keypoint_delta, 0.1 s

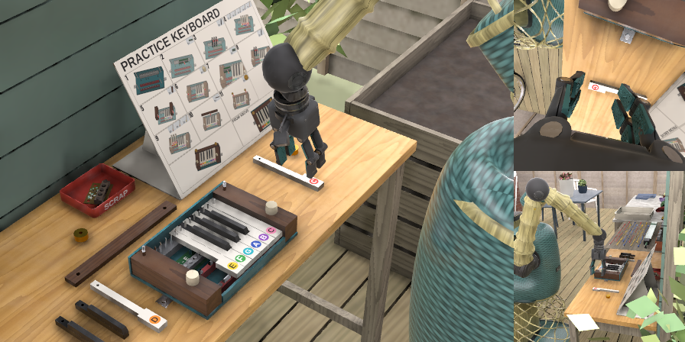R 85 949 1281, 14 97 18, -80 0 60, 58. Camera 1049, 0 61 79, 100 0 0

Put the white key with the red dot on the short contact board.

R523518539509496511508497510
